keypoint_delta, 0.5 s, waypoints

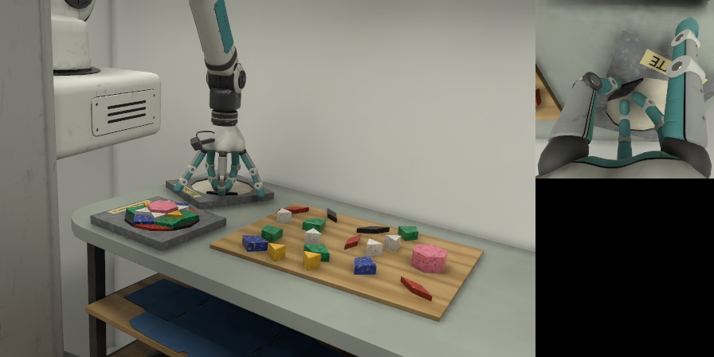R -83 378 1238, 0 100 0, -6 0 100, 26, tips 0 -22 147, 98 -32 141, 12 16 146, -12 17 146, -89 -29 145. Base. Camera 416, 2 27 96, 100 -7 0

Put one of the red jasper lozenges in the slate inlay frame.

R560458476507500495492501503t500500500i515496488m501502500r500500500l479493485 B500500500
